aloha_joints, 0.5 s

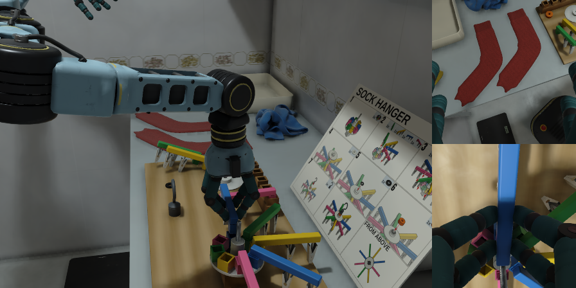R joints 80 105 -92 108 -91 76 -155, 333 -526 917, 4 0 -100, 92 -39 4, 7, tips 19 -10 130, 19 13 131, -19 11 131, -19 -13 130. L joints 63 69 -17 138 -82 91 -69, 386 182 1204, 55 -41 -73, -67 -73 -9, 112, tips 19 66 131, 19 -66 131, -19 -66 131, -19 66 131. Torso joints 705. Base. Camera -55 -1053 1339, 51 75 -41, 83 -56 0
[1.094, 1.206, -0.296, 2.407, -1.426, 1.584, -1.209, 1.00, 0.019, 0.066, 0.131, 0.019, -0.066, 0.131, -0.019, -0.066, 0.131, -0.019, 0.066, 0.131, 1.393, 1.840, -1.601, 1.879, -1.594, 1.324, -2.704, 0.06, 0.019, -0.010, 0.130, 0.019, 0.013, 0.131, -0.019, 0.011, 0.131, -0.019, -0.013, 0.130, 0.705, 0.000, 0.000, 0.000]

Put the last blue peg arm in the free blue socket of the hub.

[1.095, 1.205, -0.296, 2.406, -1.426, 1.584, -1.209, 1.00, 0.019, 0.066, 0.131, 0.019, -0.066, 0.131, -0.019, -0.066, 0.131, -0.019, 0.066, 0.131, 1.411, 1.827, -1.694, 1.876, -1.628, 1.246, -2.721, 0.00, 0.019, 0.016, 0.115, 0.019, -0.027, 0.101, -0.019, -0.028, 0.101, -0.019, 0.026, 0.101, 0.705, 0.000, 0.000, 0.000]
